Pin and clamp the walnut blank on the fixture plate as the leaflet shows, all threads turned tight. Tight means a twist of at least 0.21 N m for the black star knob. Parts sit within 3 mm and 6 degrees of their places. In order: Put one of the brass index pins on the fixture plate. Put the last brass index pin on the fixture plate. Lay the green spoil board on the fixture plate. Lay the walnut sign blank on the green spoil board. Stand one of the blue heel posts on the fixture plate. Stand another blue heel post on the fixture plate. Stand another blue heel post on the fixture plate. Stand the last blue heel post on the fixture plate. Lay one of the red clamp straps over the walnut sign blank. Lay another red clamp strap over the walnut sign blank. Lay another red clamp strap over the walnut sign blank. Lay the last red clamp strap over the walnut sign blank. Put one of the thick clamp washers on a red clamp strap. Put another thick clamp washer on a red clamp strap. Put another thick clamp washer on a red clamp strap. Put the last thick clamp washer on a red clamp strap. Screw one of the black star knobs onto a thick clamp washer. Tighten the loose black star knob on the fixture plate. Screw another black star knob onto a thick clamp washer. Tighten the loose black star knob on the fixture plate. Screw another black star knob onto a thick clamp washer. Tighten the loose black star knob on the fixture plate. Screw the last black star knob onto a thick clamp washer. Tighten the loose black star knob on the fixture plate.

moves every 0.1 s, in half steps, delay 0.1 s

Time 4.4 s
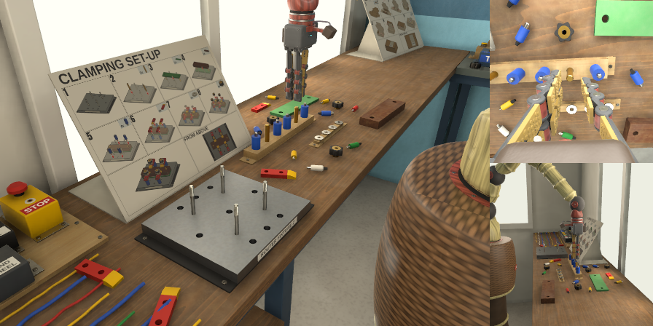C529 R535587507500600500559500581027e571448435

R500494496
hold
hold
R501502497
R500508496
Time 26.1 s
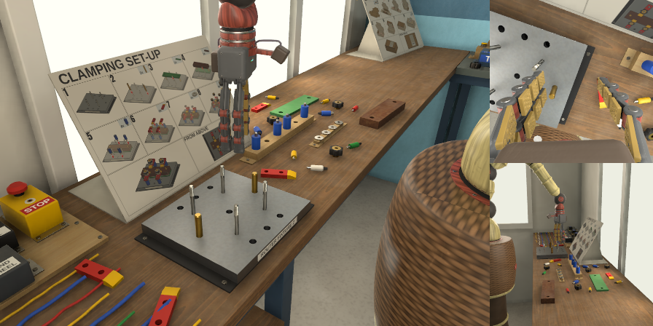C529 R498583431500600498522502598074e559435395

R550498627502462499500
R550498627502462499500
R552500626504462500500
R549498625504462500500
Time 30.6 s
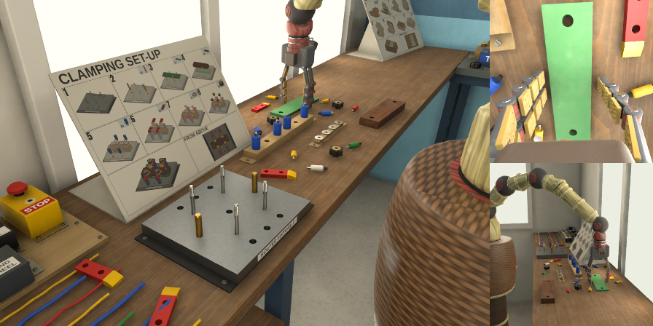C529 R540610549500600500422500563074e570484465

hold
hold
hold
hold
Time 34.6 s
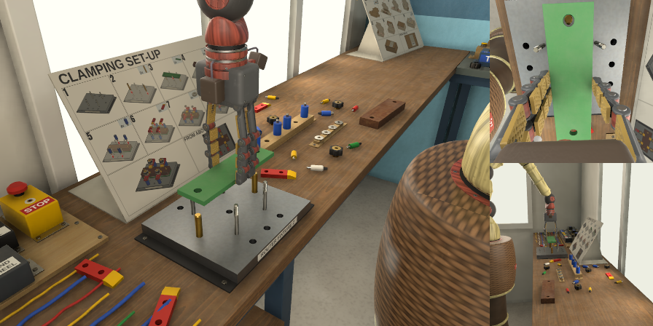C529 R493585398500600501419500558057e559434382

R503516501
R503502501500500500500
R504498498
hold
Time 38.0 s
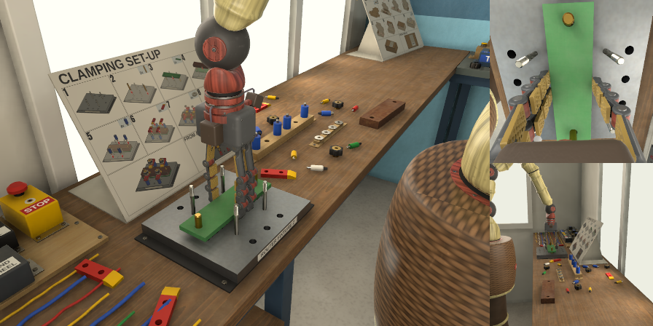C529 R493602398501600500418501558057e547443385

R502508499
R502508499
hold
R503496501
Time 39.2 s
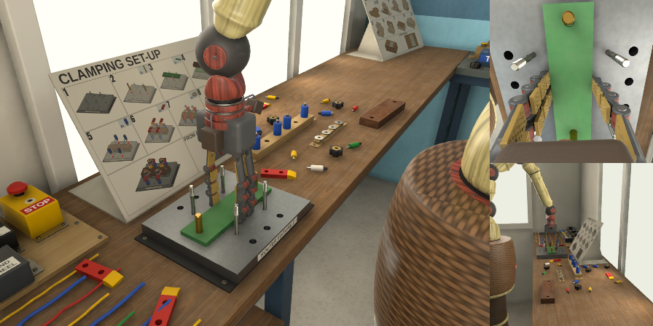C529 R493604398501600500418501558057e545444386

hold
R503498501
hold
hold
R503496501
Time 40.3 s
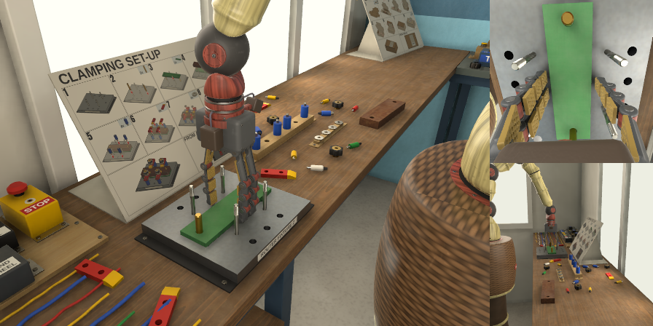C529 R493602398501600500418501558068e548442385

R504428500
R508426503500500500508
R524442524
R547464549500502500500
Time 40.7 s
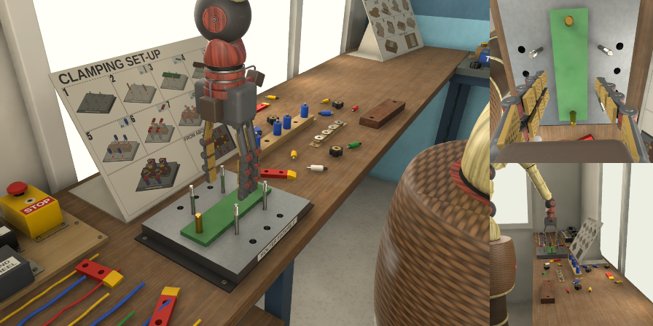C529 R493589399501600500418500558068e556437383

R564482572
R577492586
R585498593
R587498594501502497500
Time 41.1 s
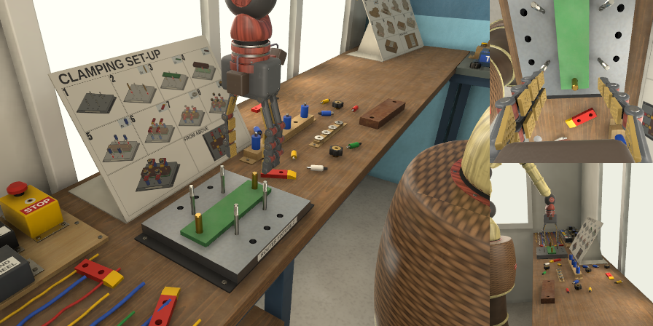C529 R507585415500600499419500558076e567432389

R588498596
R588498596502502499500
R588498596
R589500598504502498500
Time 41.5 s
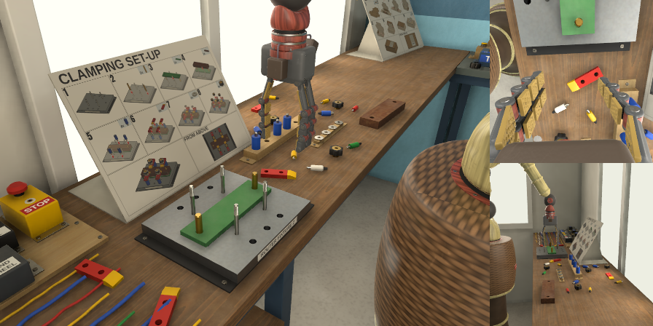C529 R525585436500600499419501559076e575432396

R589500598
R589498598503502497500
R588498596
R588498596502502499500
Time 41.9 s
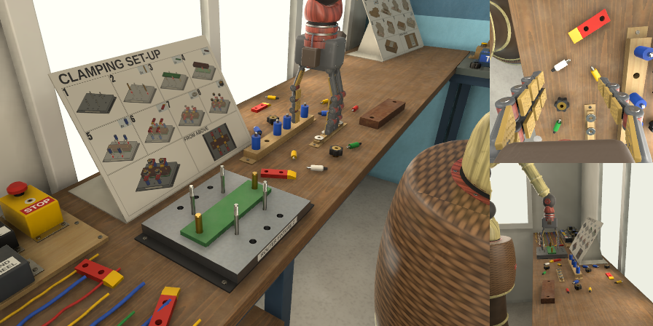C529 R540585454500600499420500560076e579432402

R588498596
R589498598503502497500
R586498597503502497500
R586498597
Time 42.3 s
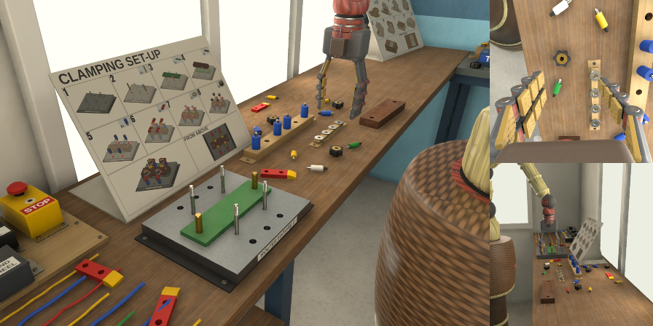C529 R558585475499600499421500561076e585435413

R586498597504502498500
R587498594
R587498594501502497500
R586498595501502497500
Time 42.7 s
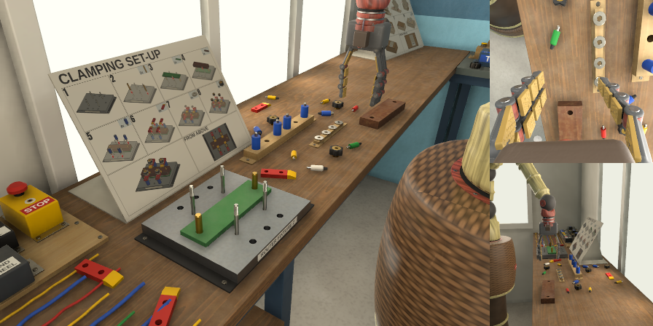C529 R576585495499600499422500562076e591439424

R584502596
R585510593504502498500
R580522587
R571534577502502499500
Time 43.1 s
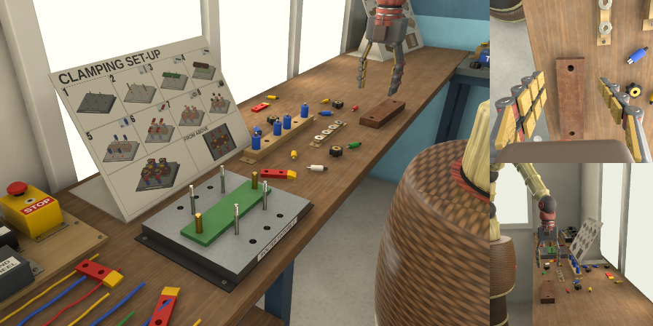C529 R596586518499600499422500563076e600449441

R549546554
R528548531
R510534511
R503516501
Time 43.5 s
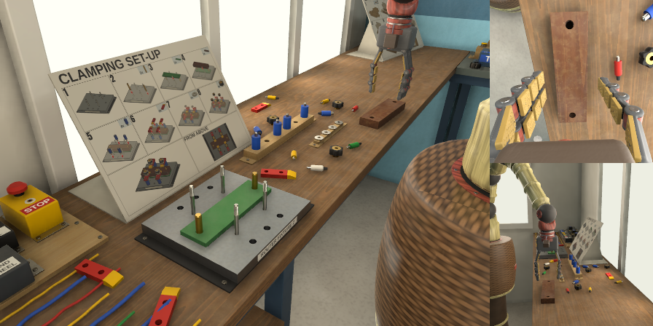C529 R605596529499600499423500564076e604457450

hold
hold
hold
hold
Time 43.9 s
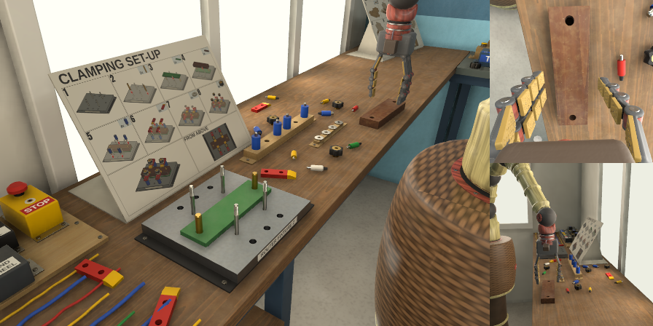C529 R605597529500600500423500564076e604458450

hold
R498496496
R497496495
hold
hold
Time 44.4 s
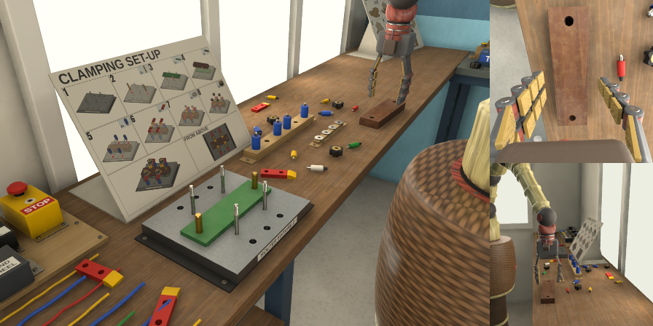C529 R604598529500600500423500564076e604458450

hold
R499502498
R498510496
R500524496
R500536496
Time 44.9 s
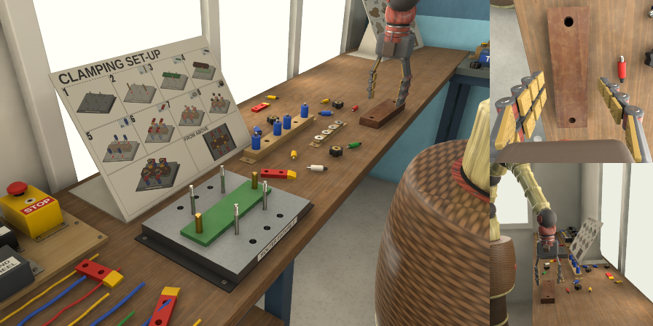C529 R604601529500600500423500564076e604459451

R500542496500502500500
R498540496
R499526498
R501512497
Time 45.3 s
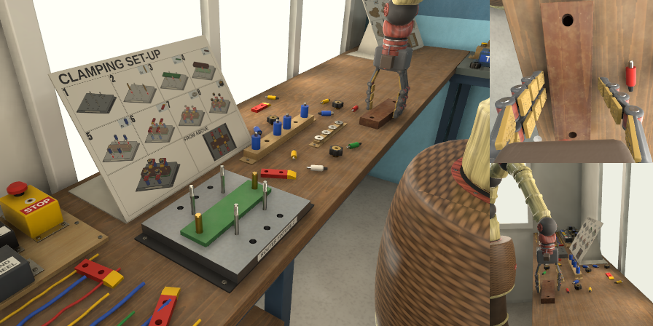C529 R604609529500600499423500564076e604463454

hold
hold
R499496498502500499471
hold
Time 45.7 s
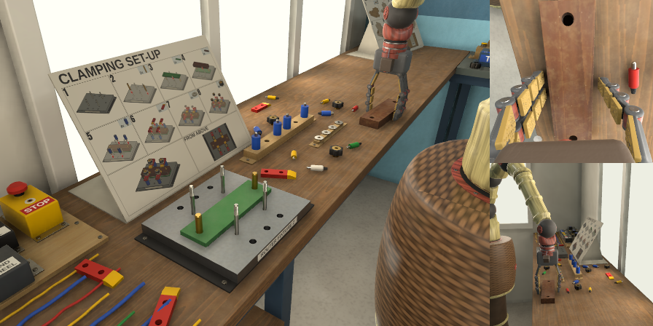C529 R604610529500600500423500564076e604464455

R500496496500500500500
R500496496
R501496497
hold
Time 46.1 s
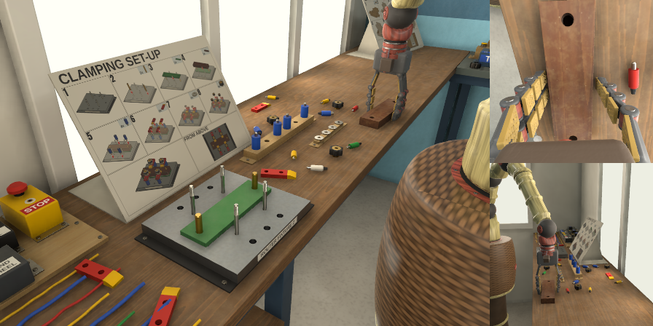C529 R604610529500600500423500564066e604464455

hold
hold
hold
hold
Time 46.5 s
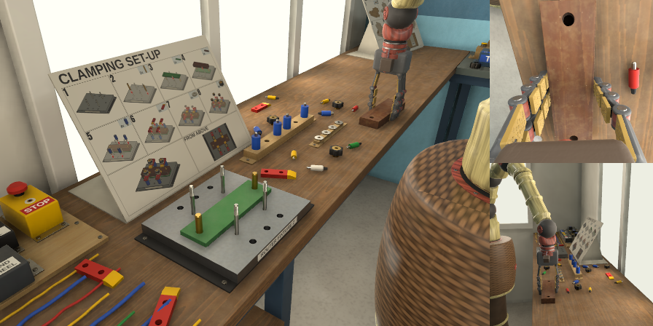C529 R604610529500600500423500564057e604464455

hold
hold
R499490498
R499482498
R497460495
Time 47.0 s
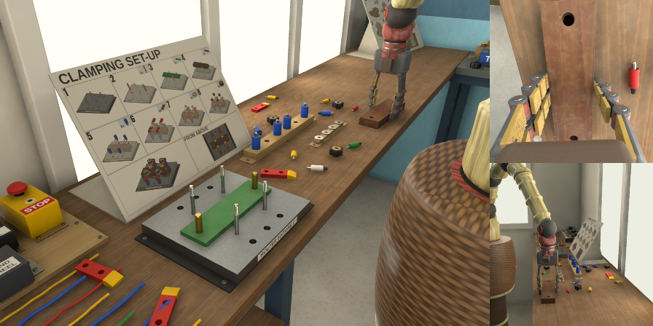C529 R604609529500600500423500564057e604464455

R494436487
R479412474
R462404456
R443416434
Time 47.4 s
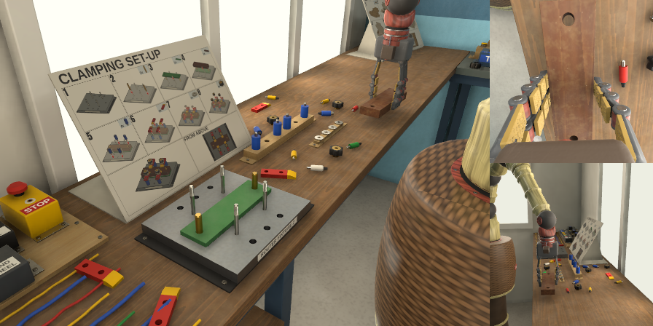C529 R601596525500600501424500564057e601452445

R431432417
R423450410498498501500
R418462408
R416474404498498501500
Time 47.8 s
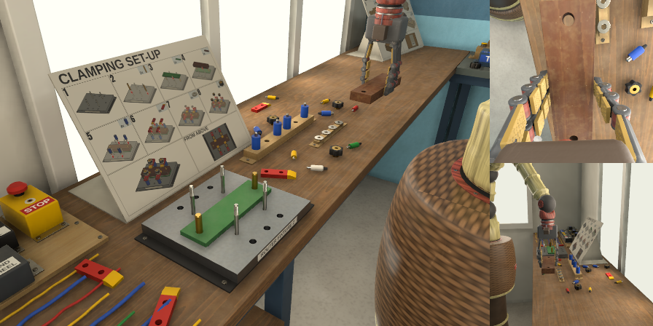C529 R589584511500600501423500564057e596443432

R415480403498498501500
R414486401
R414492401496498502500
R414496401496496502500
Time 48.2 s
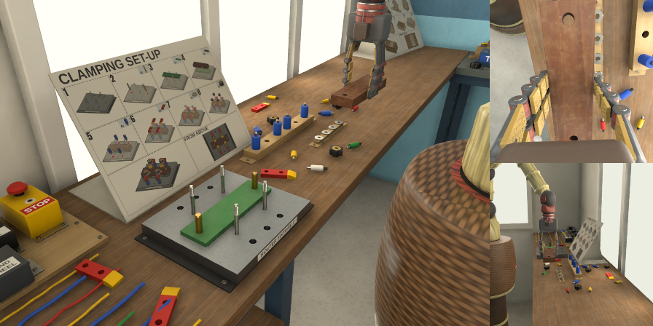C529 R571580491501600501423500563057e590436418

R414498401
R414498401499498503500
R414498401499498503500
R414496401
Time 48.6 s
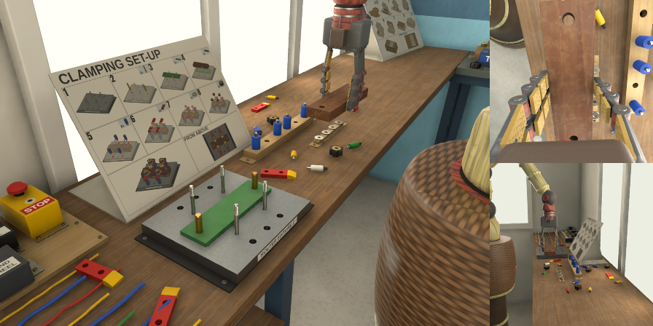C529 R554580470501600501422500562057e585432406

R413496402499498503500
R413498402499496503500
R415498403
R415498403496498502500
